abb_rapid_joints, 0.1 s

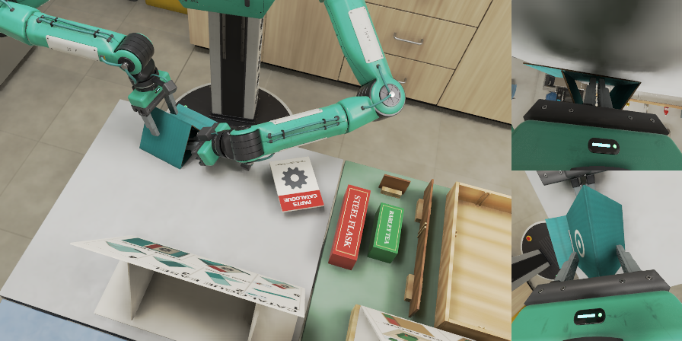R joints 76 41 -87 123 75 -76 12, 469 -85 71, 9 25 -96, 94 -34 0, 73. L joints 52 33 -71 99 107 -59 116, 492 -18 17, -28 -78 -56, 94 -34 0, 5. Torso joints 587. Base. Camera 1236 230 1053, -56 -5 -83, -16 99 5
T_ROB_R: MoveAbsJ [75.9,41.3,-86.6,123.3,74.5,-75.8,11.6], vmax, fine, tool0;
T_ROB_R: g_MoveTo 73.1;
T_ROB_L: MoveAbsJ [52.0,33.3,-70.9,98.5,106.7,-58.7,115.8], vmax, fine, tool0;
T_ROB_L: g_MoveTo 4.7;
Set_torso [587.5];
Set_base [0.0,0.0,0.0];

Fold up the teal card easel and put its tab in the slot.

T_ROB_R: MoveAbsJ [76.1,41.2,-86.3,123.7,75.2,-76.1,12.0], vmax, fine, tool0;
T_ROB_R: g_MoveTo 72.0;
T_ROB_L: MoveAbsJ [52.0,33.1,-72.0,98.0,105.3,-58.7,116.4], vmax, fine, tool0;
T_ROB_L: g_MoveTo 7.3;
Set_torso [586.4];
Set_base [-0.1,0.0,0.0];
